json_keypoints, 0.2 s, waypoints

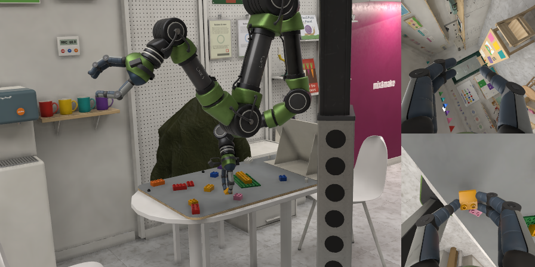R 310 -155 801, 1 0 -100, 45 -89 1, 26, tips 0 -21 145, 12 22 146, -12 22 146. L 490 551 1322, 91 28 -29, -39 38 -84, 43, tips 0 30 145, 12 -29 146, -12 -29 146. Base. Camera -111 1639 1422, 28 -94 -20, -96 -28 -4
{"right": {"points": [308.2, -154.7, 920.5, 299.5, -134.1, 800.4, 320.0, -175.3, 800.6], "thumb": [0.0, -21.2, 144.5], "index": [11.5, 21.9, 146.4], "middle": [-11.5, 22.0, 146.3]}, "left": {"points": [380.5, 517.0, 1357.0, 478.1, 562.7, 1295.5, 502.3, 538.7, 1348.2], "thumb": [0.0, 30.5, 145.3], "index": [11.5, -29.4, 146.3], "middle": [-11.5, -29.4, 146.3]}, "base": [0.0, 0.0, 0.000]}

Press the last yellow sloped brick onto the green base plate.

{"right": {"points": [296.0, -208.2, 927.5, 285.3, -199.6, 807.2, 309.2, -219.9, 807.7], "thumb": [0.0, -6.2, 139.3], "index": [11.5, 8.7, 142.6], "middle": [-11.5, 8.9, 142.5]}, "left": {"points": [381.2, 517.0, 1356.8, 478.7, 562.7, 1295.2, 503.1, 538.6, 1348.2], "thumb": [0.0, 30.2, 145.5], "index": [11.5, -29.7, 146.3], "middle": [-11.5, -29.7, 146.3]}, "base": [0.0, 0.1, 0.000]}
